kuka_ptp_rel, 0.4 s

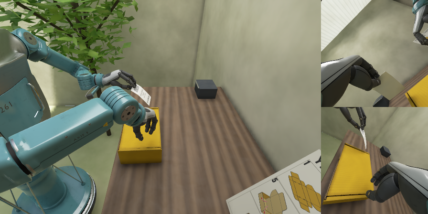R joints 96 31 -86 76 95 -55 -14, 619 -96 152, -1 0 -100, 55 83 0, 26, tips 15 27 124, 21 67 125, 4 67 126. L joints 34 43 -51 130 -42 -61 76, 552 166 190, 85 -4 -52, -52 2 -85, 0, tips 15 -40 124, 21 -51 125, 4 -52 125. Torso joints 243. Base. Camera 659 -484 562, 3 80 -60, 100 -3 1

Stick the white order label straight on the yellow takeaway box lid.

R: PTP_REL {A1 -0.09, A2 -0.20, A3 -0.01, A4 -0.36, A5 0.06, A6 0.00, A7 -0.19}
R: GRIP(25.6)
L: PTP_REL {A1 1.36, A2 -13.14, A3 -5.63, A4 -7.37, A5 -11.46, A6 -2.71, A7 -1.53}
SET_base({forward -1.3, left 0.0, turn_left 0.00})
